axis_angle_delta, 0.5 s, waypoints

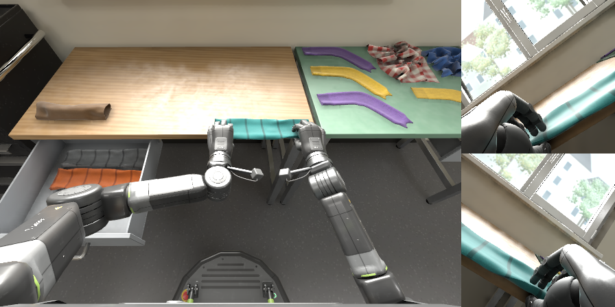R 536 -220 784, 70 5 -71, 71 0 71, 16, tips 16 31 124, 21 61 126, 4 63 126, -13 60 122, -28 62 109. L 536 8 785, 71 -5 -71, -71 0 -71, 16, tips 15 -30 125, 21 -61 126, 4 -62 125, -13 -61 122, -27 -62 109. Base. Head 0 52. Camera 106 -1 1323, 55 0 -84, 0 -100 0

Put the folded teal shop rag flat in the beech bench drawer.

right position: -0.5 0.0 0.6; gripper: 0.0; thumb: -0.1 0.8 0.0; index: 0.0 -1.0 -0.1; middle: 0.0 -1.1 0.0; ring: 0.0 -1.0 -0.1; little: 0.0 -0.8 0.0
left position: -0.5 0.0 0.6; gripper: 0.0; thumb: 0.1 -2.0 -0.5; index: -0.1 1.2 -0.3; middle: 0.0 0.8 -0.2; ring: 0.0 0.9 0.0; little: 0.0 0.8 0.0
base: 0.0 0.0 0.0
head: -0.1 0.0
